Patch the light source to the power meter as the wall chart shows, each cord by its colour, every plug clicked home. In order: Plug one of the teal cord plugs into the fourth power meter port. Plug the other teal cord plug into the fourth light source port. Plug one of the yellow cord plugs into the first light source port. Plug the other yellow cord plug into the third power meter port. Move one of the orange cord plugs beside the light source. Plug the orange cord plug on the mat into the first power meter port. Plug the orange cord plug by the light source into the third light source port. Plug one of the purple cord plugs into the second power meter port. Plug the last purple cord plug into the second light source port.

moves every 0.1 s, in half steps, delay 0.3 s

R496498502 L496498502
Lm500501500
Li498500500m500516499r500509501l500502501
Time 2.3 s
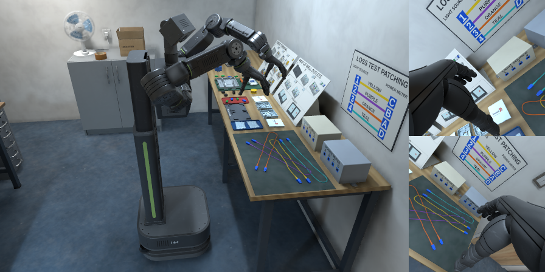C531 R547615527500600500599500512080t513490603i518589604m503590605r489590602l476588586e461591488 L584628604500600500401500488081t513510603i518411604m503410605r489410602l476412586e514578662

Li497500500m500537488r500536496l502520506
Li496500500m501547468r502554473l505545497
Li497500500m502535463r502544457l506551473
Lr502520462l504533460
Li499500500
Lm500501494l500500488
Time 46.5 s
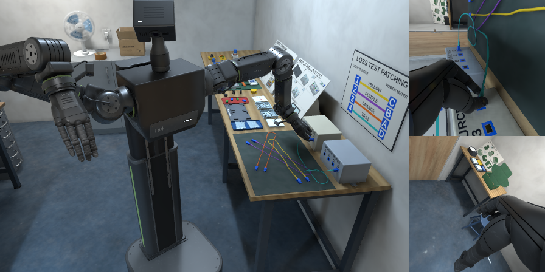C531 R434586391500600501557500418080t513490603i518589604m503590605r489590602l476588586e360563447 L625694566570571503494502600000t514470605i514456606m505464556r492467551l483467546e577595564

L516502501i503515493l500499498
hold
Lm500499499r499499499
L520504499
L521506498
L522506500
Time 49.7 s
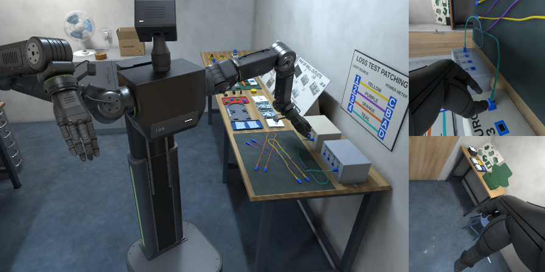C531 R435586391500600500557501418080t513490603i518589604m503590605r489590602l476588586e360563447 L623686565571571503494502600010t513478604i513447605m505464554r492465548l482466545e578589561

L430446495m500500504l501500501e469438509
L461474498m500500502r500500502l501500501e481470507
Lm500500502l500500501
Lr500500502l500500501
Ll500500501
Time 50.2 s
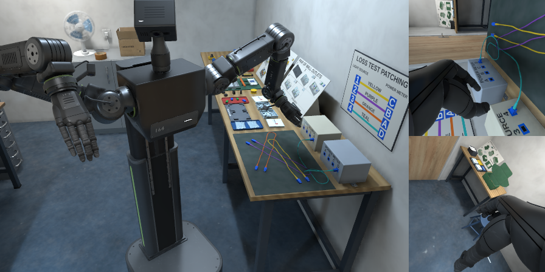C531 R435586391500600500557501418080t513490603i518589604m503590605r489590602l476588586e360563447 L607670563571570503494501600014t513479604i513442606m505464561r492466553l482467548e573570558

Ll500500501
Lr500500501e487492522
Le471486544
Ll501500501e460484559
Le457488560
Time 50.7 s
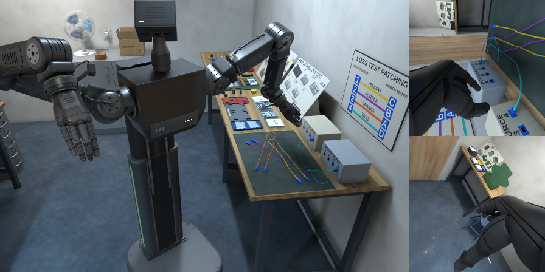C531 R435586391500600500557501418080t513490603i518589604m503590605r489590602l476588586e360563447 L607670563570571503494502600014t513479604i513442606m505464562r492466555l482467549e572569558

Le454490559
Le451494561
Le449498562
L500498500e448504560
Le447508559
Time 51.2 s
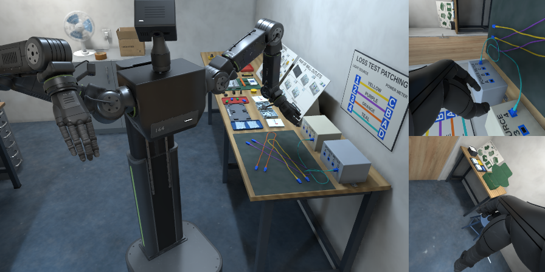C531 R435586391500600501557501418080t513490603i518589604m503590605r489590602l476588586e360563447 L607670563571571503494502600014t513479604i513442606m505464562r492466556l482467550e564566569

L500504491504502498500e452512551
L505512466509504495500e472518537
L509520439517506494500
L513526415524510494500
L512526406529516494500
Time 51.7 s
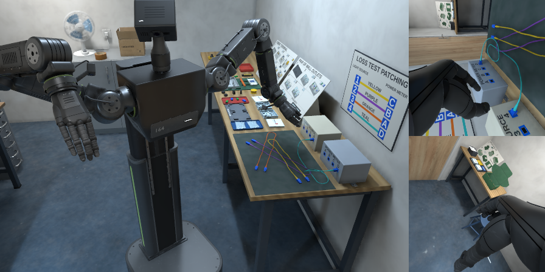C531 R435586391500600500557501418080t513490603i518589604m503590605r489590602l476588586e360563447 L607670563571570503494501600014t513479604i513442606m505464562r492466556l482467550e553567582

L510522405530522498500
L507518409530528501500
L505514414529530503500
L506514420527534504500
L506512429524536508500
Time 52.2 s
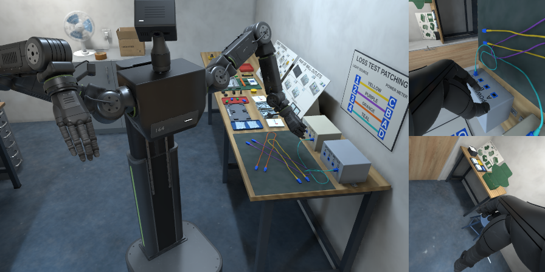C531 R435586391500600500557501418080t513490603i518589604m503590605r489590602l476588586e360563447 L610675545574566509504482598014t513479604i513442606m505464562r492466556l482467550e555573584

L506512436521538510500
L505512444517538511500
L505512448513538512500
L505512453511538512500
L505512457507538514500
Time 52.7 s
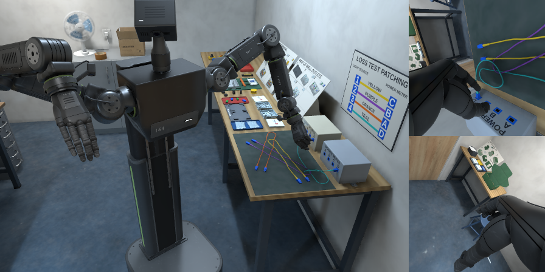C531 R435586391500600500557501418080t513490603i518589604m503590605r489590602l476588586e360563447 L611678528573569502531465588014t513479604i513442606m505464562r492466556l482467550e563575577

L501514459504540516500
L501516462499540516500
L499516462497540515500
L501516466494540514500
L498518470490540516500
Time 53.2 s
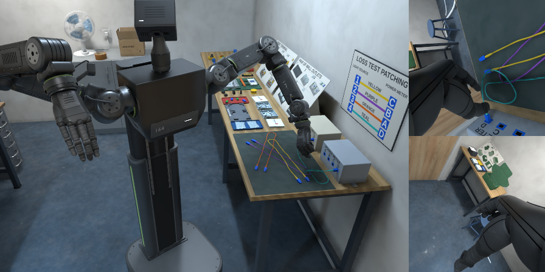C531 R435586391500600500557501418080t513490603i518589604m503590605r489590602l476588586e360563447 L612682518563576487558464573014t513479604i513442606m505464562r492466556l482467550e564588581

L498518474488538515500
L497520477483538515500
L497520481482536514500
L494522485480536513500
L493522490477534512500
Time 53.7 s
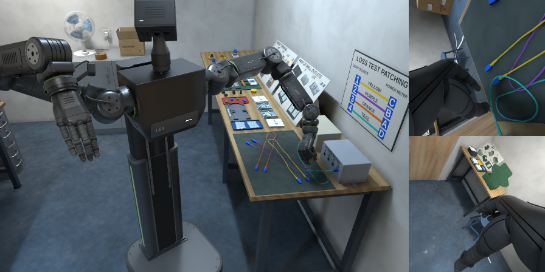C531 R435586391500600500557501418080t513490603i518589604m503590605r489590602l476588586e360563447 L611686510547581465581476554014t513479604i513442606m505464562r492466556l482467550e569599578

L492524493474534511500
L492524497474532511500
L489526501473532509500
L490522503477528507500
L491514505484518504500
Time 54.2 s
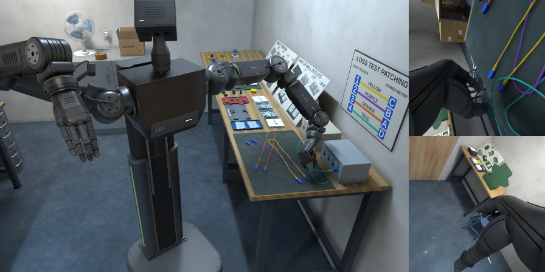C531 R435586391500600500557501418080t513490603i518589604m503590605r489590602l476588586e360563447 L610691507526577442594492533014t513479604i513442606m505464562r492466556l482467550e574606571

hold
L496500502
hold
hold
L496490497
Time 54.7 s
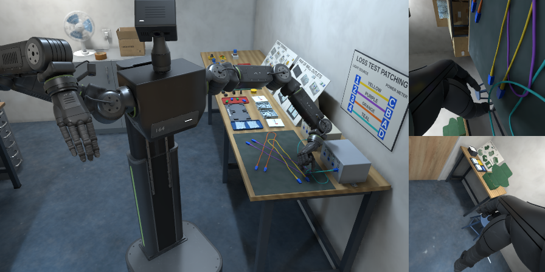C531 R435586391500600500557501418080t513490603i518589604m503590605r489590602l476588586e360563447 L608694507513569429598500518014t513479604i513442606m505464562r492466556l482467550e577613564

L496480493500498500500
L498480483
L499488476
L501504475
L502518479
L502532490500498500500
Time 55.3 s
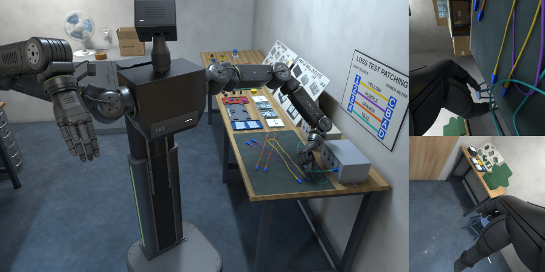C531 R435586391500600500557501418080t513490603i518589604m503590605r489590602l476588586e360563447 L608692505514570430598500519014t513479604i513442606m505464562r492466556l482467550e577612565

L500538500
L497538511
L493534517
L493530522
L493524522
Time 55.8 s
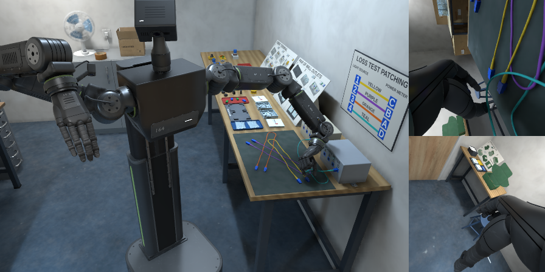C531 R435586391500600501557501418080t513490603i518589604m503590605r489590602l476588586e360563447 L608697501514570430598500520014t513479604i513442606m505464562r492466556l482467550e578615561

L496520518
L497514515
hold
hold
hold
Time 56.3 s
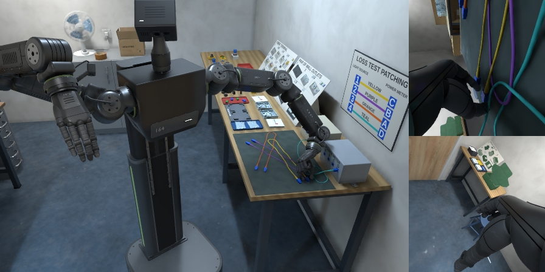C531 R435586391500600500557501418080t513490603i518589604m503590605r489590602l476588586e360563447 L607703505514569430598500520014t513479604i513442606m505464562r492466556l482467550e578618560

hold
L497500504500502500500t501497500i501504500
Lt501495500i501506500
hold
Lt501496500i501507500
Lt500496500i501507499
Lt500496500i501508499
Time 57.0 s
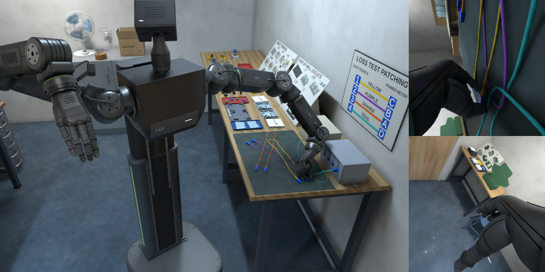C531 R435586391500600501557501418080t513490603i518589604m503590605r489590602l476588586e360563447 L607704506514569429598500520011t512478604i512444606m505464562r492466556l482467550e578619559

Lt500496500i501508499
Lt500496500
L500502500t501498500i501505499
Lt501493498i502510497m500500499r500500499l500500499
Lt501488496i502515495m500500497r500500497l500500498
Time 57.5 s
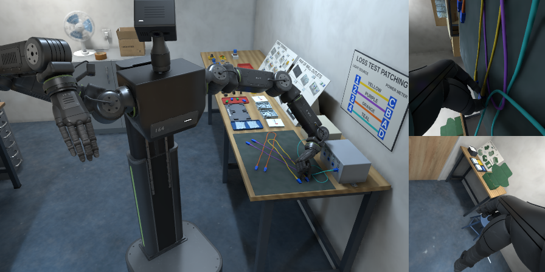C531 R435586391500600500557501418080t513490603i518589604m503590605r489590602l476588586e360563447 L607704507514569429598500519003t512472605i513450606m505464562r492466556l482467550e578619560

Lt501486495i503516494
Li503516494m500500497l501500498
L500500500m500500497r500500498l501500498
L501490502t502488496r500500498
L501474506m500500497r500500498l500500498
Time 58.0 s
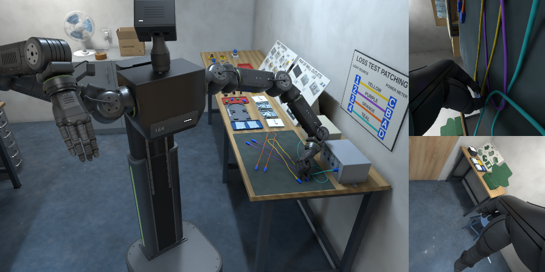C531 R435586391500600500557501418080t513490603i518589604m503590605r489590602l476588586e360563447 L607704507514569429598500519000t512470604i513451606m505464560r492466553l482467548e578619560

L501456515499490498500t502490497i502513495r500500498l500500498
L497444529499478498500t501494498i501510497m500500497r500500498
L496436549500464500500i501509497m500499498r500499498l500499499
L495430570500452500500t501492498i501510497m500499499
L497434591500444500500t501490497i501511496l500499499
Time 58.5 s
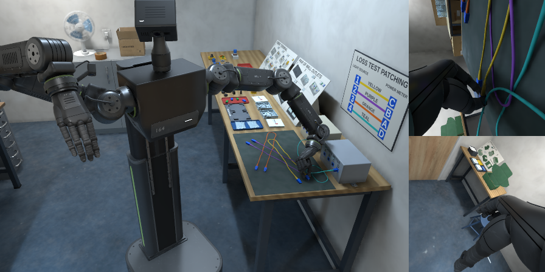C531 R436586391500600501557501418080t513490603i518589604m503590605r489590602l476588586e360563447 L607701507515570430598500521000t512470604i514452606m505463556r492466551l482467546e577616562

L498442606500442500500t501489497i501512496r499499499e442418575
L498452615498442501500t501490497i501511496m500500499e438434568
L500460619498442501500t501493498i501508497m500501500
L501470621498442501500m500500501r500500501
L504476622500442500500t501492498i502509497l500500501
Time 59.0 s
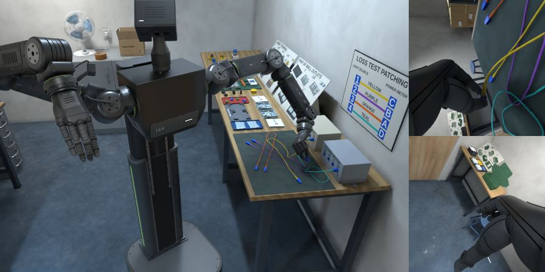C531 R435586391500600500557501418080t513490603i518589604m503590605r489590602l476588586e360563447 L608687523539570439585499553002t512472605i513452606m505462554r492465549l482466544e568598579

L505484623500442500500t500493498i501508498m500500501
L507490622500444500500t501492498
L508496624500444500500t501491498i501510497
L509502623500444500500t501490497i502512496m500500499r500500499l501500499
L511510622502442499500t501489496i502513495r500499498l500500499
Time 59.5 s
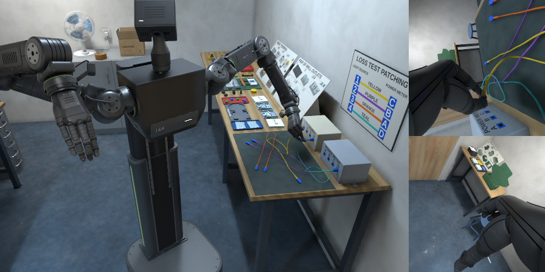C531 R435586391500600500557501418080t513490603i518589604m503590605r489590602l476588586e360563447 L609680550561569461554500584002t512472605i514452606m505463555r491465549l482465545e555588590

L513518617502442499500t501488496i502514495m500499498
L514528607502446499500t501487496l500500499
L517534595500452500500
L519542576500464500500m500500499r500500499
L520546557500478500500t502487496l500499499
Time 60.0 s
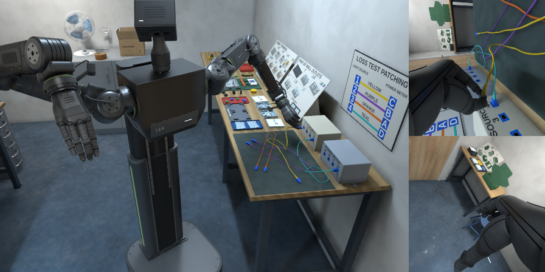C531 R435586391500600500557501418080t513490603i518589604m503590605r489590602l476588586e360563447 L612681578571569490514500599002t512472605i513453606m506463554r491464548l482465544e546588596

L518544536e513552498
L516538519e501550502
L511526508503498501500e496534505
Lt501489497i502512496e495516503
Lt501492498i502508497l501501501
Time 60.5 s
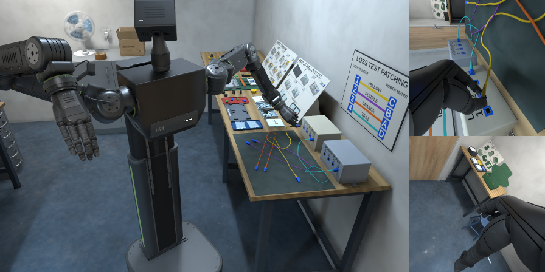C531 R435586391500600500557500418080t513490603i518589604m503590605r489590602l476588586e360563447 L616690595572569507489501599002t512471605i513453606m506462553r491464547l481465543e545598598

Lt501493498i501507497m500501502r500500502
Lr500501502l501501502
Lm500501503r500501502
Li501508498l500500502
hold
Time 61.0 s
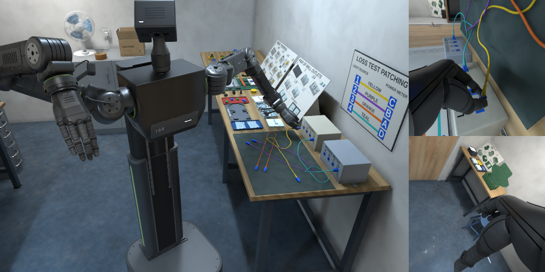C531 R435586391500600500557500418080t513490603i518589604m503590605r489590602l476588586e360563447 L618694596571570508488500599002t512472605i514452606m506462553r492464547l482465543e545603598

L498498496
hold
hold
hold
Re499500498 L507498501497502499500e496512502
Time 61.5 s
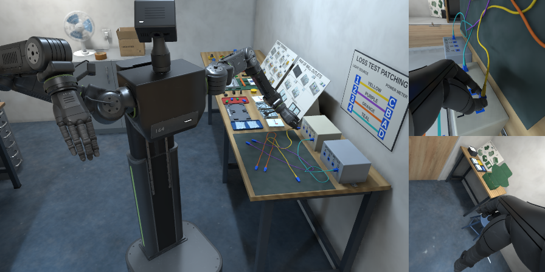C531 R435586391500600500557500418080t513490603i518589604m503590605r489590602l476588586e360563447 L618694596571570508488500599001t512472605i513452606m506463556r492465549l482466545e545603598

L514498502496504500500e494520501
L519498502496504500500e496528502
L516498501496502502500e496524502
L513498500e496518502
L512498501e497510499
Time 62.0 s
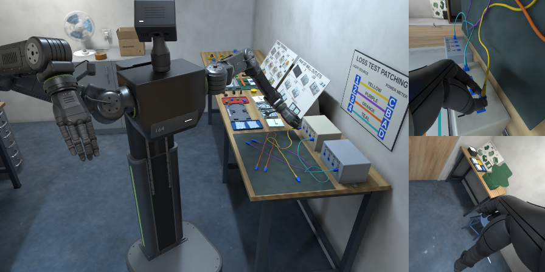C531 R435586391500600500557500418080t513490603i518589604m503590605r489590602l476588586e360563447 L619693596571570506490502599001t512472605i513452606m506463556r492465549l482466545e544604598

L509498500e500510500
L507498501e504506498
L507500501e502510499
L509500500e502512499
L509500500e500512500
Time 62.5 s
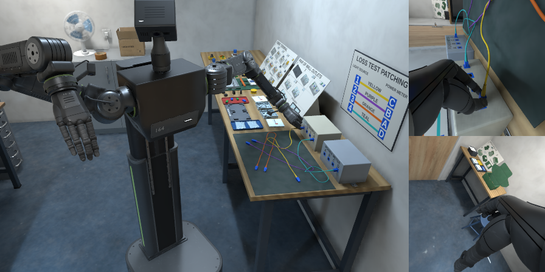C531 R435586391500600500557500418080t513490603i518589604m503590605r489590602l476588586e360563447 L622693596571570505490503599001t512472605i513452606m506463556r492465549l482466545e544608598

L509500500t500492498i502509497r500500501e502510499
Li502511496r500499500l501500499e500508500
Lt499490497i502512496m500499499r500499499
Lt499488497m500499498r500499498l500500498
L504500500t499487496i502513495
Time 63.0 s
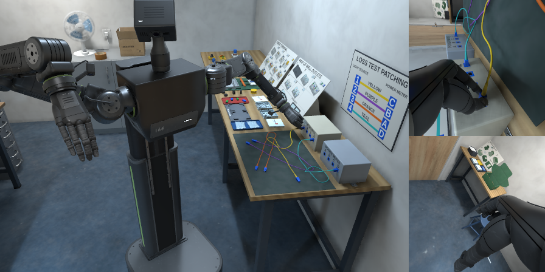C531 R435586391500600500557500418080t513490603i518589604m503590605r489590602l476588586e360563447 L623693596571570505490503599001t513472605i514452606m506463556r492465550l482466545e544610598

Lm500500498r500500498
Lt500484494i503517493r500500499
L507500501t501474488i504526486
L510500502t502467483i506533480
L513500503i507533479
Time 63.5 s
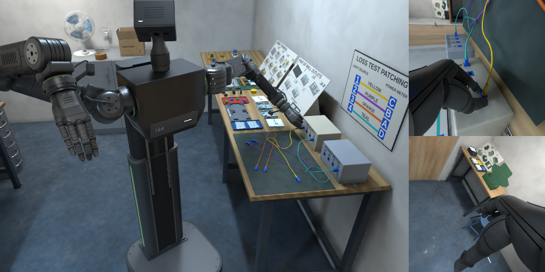C531 R435586391500600500557500418080t513490603i518589604m503590605r489590602l476588586e360563447 L623693596571570505490503599001t513471605i514453606m506462554r492464547l482466543e543610598

L515500503t503468483e501514497
L518500504l500499499
L520502503
L522504504e506520495
L525506505e506524495
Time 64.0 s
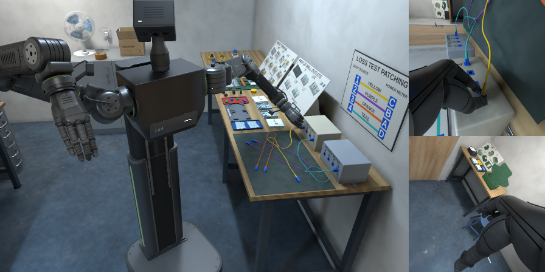C531 R434586391500600500557500418080t513490603i518589604m503590605r489590602l476588586e360563447 L624693596571570505491503600000t513470604i514453606m506462553r492464547l482466543e544611598

hold
hold
hold
hold
hold
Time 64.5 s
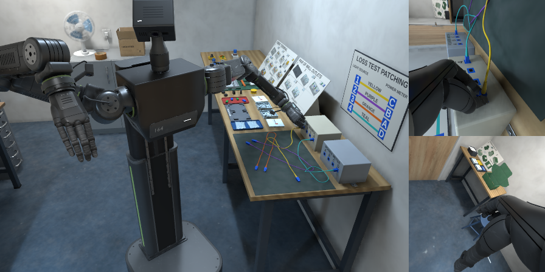C531 R434586391500600500557500418080t513490603i518589604m503590605r489590602l476588586e360563447 L626693597571570504491503600000t515469604i514452606m506462553r492464547l481465542e543614598

L505504502
L498502501
L493502499
L490500498
Lt504468483
Lt504471485i507531482m500500499
Lt505470484i507532481
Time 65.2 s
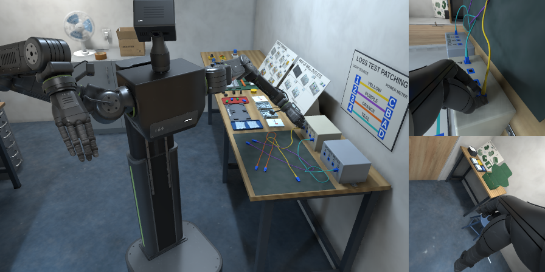C531 R435586391500600500557500418080t513490603i518589604m503590605r489590602l476588586e360563447 L625693596571570505490503599000t514470604i513452606m506462553r492464547l481465542e542613599

Lt505468482i507534479
hold
Lt504475488i506527486
Lt501491497i501510497
L496498500t500501500i500499500
Lt500501500i500499500
Lt500502500i500499500
L494490501t501502500i500499500
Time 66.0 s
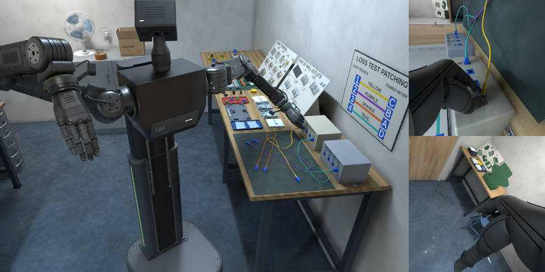C531 R435586391500600500557501418080t513490603i518589604m503590605r489590602l476588586e360563447 L625693596571570505490503599001t513470604i513451606m506462552r492464547l481465542e541613599

L490480498500502500500t500505500i499495499m500500502r500501501l500500501
L484466486500506500500t500507500i499491498m500500503r500501504l501502502
L476458470500514500500i500492498m500501503r500501503l500501503
L468456442499530498500t500503500i500496500m500501506r500501506l501502505
L463460420499546498500m500500505
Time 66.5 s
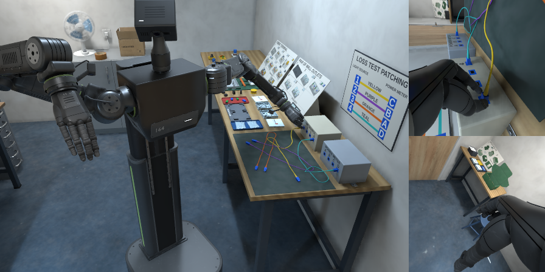C531 R435586391500600500557500418080t513490603i518589604m503590605r489590602l476588586e360563447 L623691596571570505491503600007t513475604i513447606m506462553r492465548l481465543e540611600

L463468398500558500500i500501500m500500505l500500503
L464476386500564500500r500500502l500500501
L466484376500564500500i500501500l500500502
L467490373500562500500m500500501
L467496371500562500500
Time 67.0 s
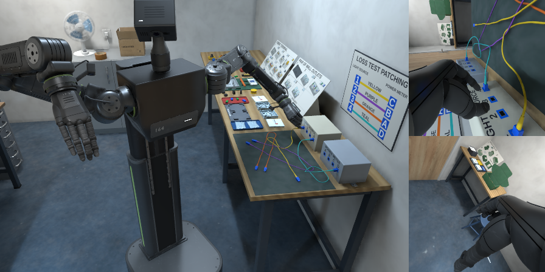C531 R435586391500600500557500418080t513490603i518589604m503590605r489590602l476588586e360563447 L616683581570570485519502598014t513479604i513442605m506463560r492466554l482467548e539602601

L468500372500562500500
L468504372499560498500
L471506373499560498500
L473510372499560498500
L473514372500562500500
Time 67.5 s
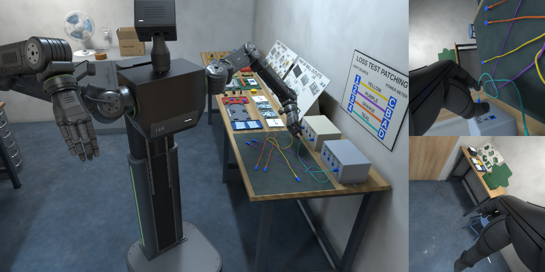C531 R435586391500600500557500418080t513490603i518589604m503590605r489590602l476588586e360563447 L609682553556570456561501579014t513479604i513442605m506464562r492466555l482467550e547598596

L474520374500562500500
L476526378500562500500
L479532389500560500500
L482536404499554498500
L486542429499540498500
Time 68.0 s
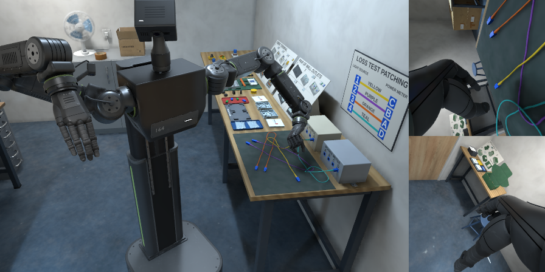C531 R435586391500600500557500418080t513490603i518589604m503590605r489590602l476588586e360563447 L602685524531570435590501544014t513479604i513442605m506464562r492466555l482467550e562600586

L488542450502526499500
L493530472502514499500
hold
L497504499
hold
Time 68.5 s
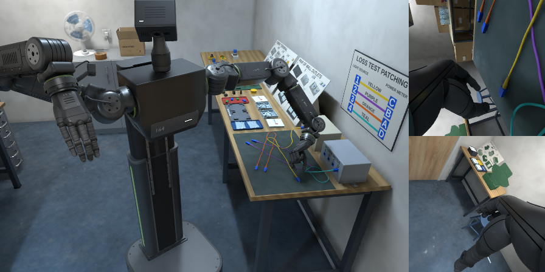C531 R435586391500600500557501418080t513490603i518589604m503590605r489590602l476588586e360563447 L598693507509570429599500513014t513479604i513442605m506464562r492466555l482467550e575608569

hold
hold
hold
L499498503
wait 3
L495514503498498501500
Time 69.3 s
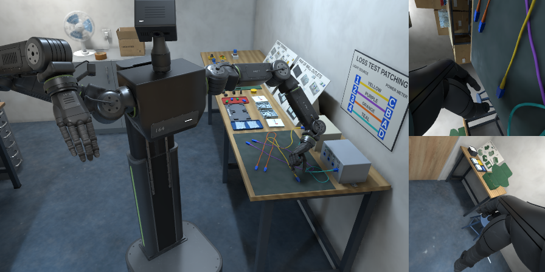C531 R435586391500600500557501418080t513490603i518589604m503590605r489590602l476588586e360563447 L598695506508570429599500511014t513479604i513442605m506464562r492466555l482467550e576609566

L493528504
L493538504
L496538502
L498534501
L498526501
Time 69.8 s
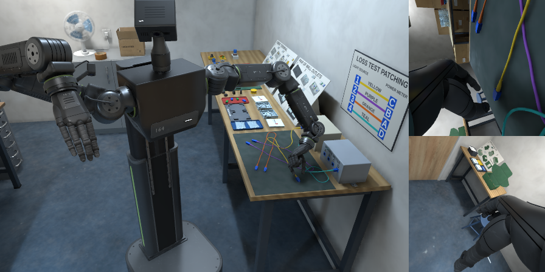C531 R435586391500600500557501418080t513490603i518589604m503590605r489590602l476588586e360563447 L598698506508569428599501512014t513479604i513442605m506464562r492466555l482467550e576610565

L498516501
hold
hold
hold
L499500503501496497500t500497500i500503500
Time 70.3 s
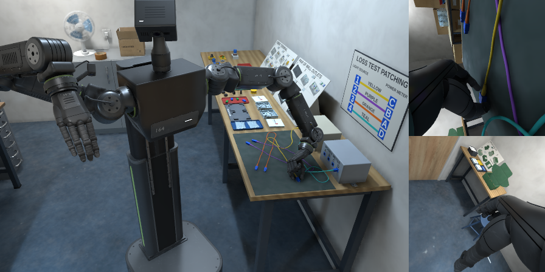C531 R435586391500600500557501418080t513490603i518589604m503590605r489590602l476588586e360563447 L598704506508569428599501512014t513479604i513442605m506464562r492466555l482467550e578614561

Lt500495500i500505500
Li500506500
L496498502500498500500t501496500i501507500
Lt500496500i501507500
L498500501t500496500i501507500
Lt500496500i501507499
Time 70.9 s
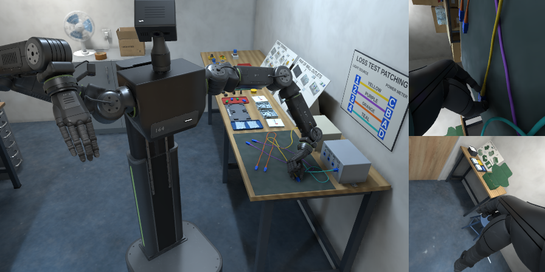C531 R435586391500600500557501418080t513490603i518589604m503590605r489590602l476588586e360563447 L598704507510569429599499514009t512475604i512445606m506464562r492466555l482467550e578614562

Li501507499
Lt500496499i501508498
Lt501491497i502511496m500500498r500500498l500500498
Lt502487495i503514494m500500497l501500498
Lr500500497
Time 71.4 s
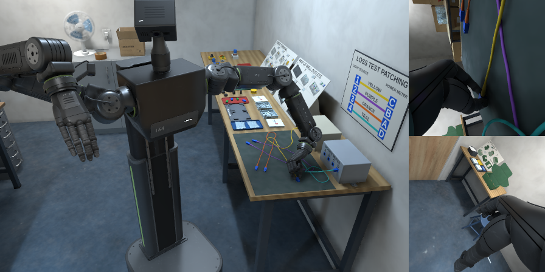C531 R435586391500600500557501418080t513490603i518589604m503590605r489590602l476588586e360563447 L597704507511569429599500514002t512472605i513451606m506464562r492466555l482467550e578613562

Lt501487496i502515495m500500497l501500498
L501500502i502515495r500500498
L501488502500498500500t501488497m500500497r500500498l500500498
L503474501500494500500t501489497i502513495r500500498l500500498
L504456503500480500500t501493498i501509497m500500497r500500498
